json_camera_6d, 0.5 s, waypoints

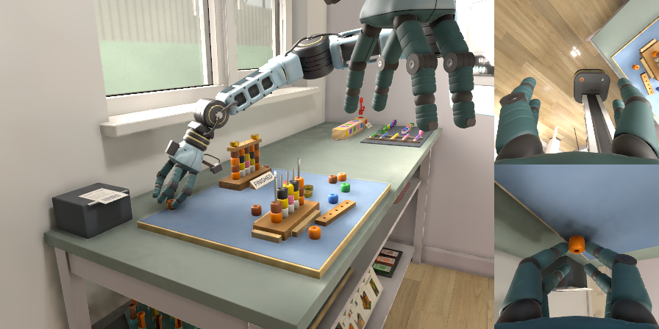R -185 76 868, -46 89 -4, 47 21 -86, 21, tips 19 -18 131, 19 19 131, -19 19 131, -19 -18 131. L 155 -59 385, 4 97 26, -23 -24 94, 112, tips 19 66 131, 19 -66 131, -19 -66 131, -19 66 131. Base. Camera 337, -4 -97 -26
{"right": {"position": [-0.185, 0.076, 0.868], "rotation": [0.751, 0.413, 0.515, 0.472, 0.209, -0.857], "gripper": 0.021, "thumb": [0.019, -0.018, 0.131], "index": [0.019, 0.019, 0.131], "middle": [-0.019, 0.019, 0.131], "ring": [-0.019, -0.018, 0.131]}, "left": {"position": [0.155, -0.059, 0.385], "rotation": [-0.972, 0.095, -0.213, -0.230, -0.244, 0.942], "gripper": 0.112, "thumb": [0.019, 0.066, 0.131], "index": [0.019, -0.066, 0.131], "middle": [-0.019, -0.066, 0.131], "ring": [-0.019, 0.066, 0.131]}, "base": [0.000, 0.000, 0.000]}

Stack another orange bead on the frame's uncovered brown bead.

{"right": {"position": [-0.179, 0.062, 0.860], "rotation": [0.744, 0.415, 0.523, 0.479, 0.214, -0.851], "gripper": 0.004, "thumb": [0.019, -0.011, 0.129], "index": [0.019, 0.009, 0.129], "middle": [-0.019, 0.010, 0.129], "ring": [-0.019, -0.008, 0.129]}, "left": {"position": [0.155, -0.059, 0.385], "rotation": [-0.972, 0.095, -0.213, -0.230, -0.244, 0.942], "gripper": 0.112, "thumb": [0.019, 0.066, 0.131], "index": [0.019, -0.066, 0.131], "middle": [-0.019, -0.066, 0.131], "ring": [-0.019, 0.066, 0.131]}, "base": [0.000, 0.000, 0.000]}
